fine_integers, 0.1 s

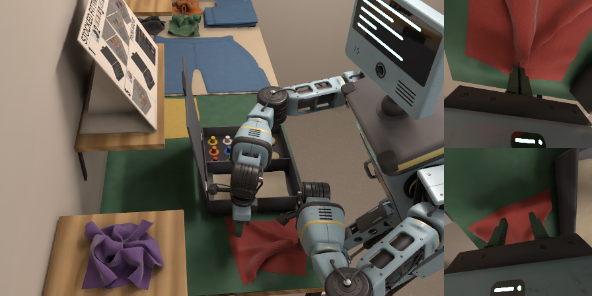R 531 78 59, 4 0 -100, -11 -99 0, 46. L 340 119 18, 1 0 -100, -1 -100 0, 2. Base. Camera 701 902 1126, -10 -73 -67, -99 10 3
53075,7801,5926,31340,-1774,591,4551,34011,11919,1793,31410,-165,142,248,0,0,0

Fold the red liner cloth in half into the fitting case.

52892,10299,5921,31391,-686,585,4551,34003,11922,1778,31404,-159,135,319,-3,17,0
